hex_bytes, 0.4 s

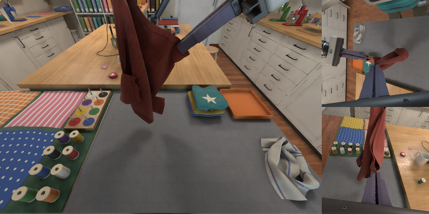R 55 102 307, -71 68 19, 19 -7 98, 3. L -86 -31 305, 52 85 -5, -84 50 -21, 2. Base. Head 0 46. Camera 1258, 0 72 70, 100 0 0

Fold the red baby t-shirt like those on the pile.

8348337498177157A4FC37D186882977C7D4B3AFFF800800800800800
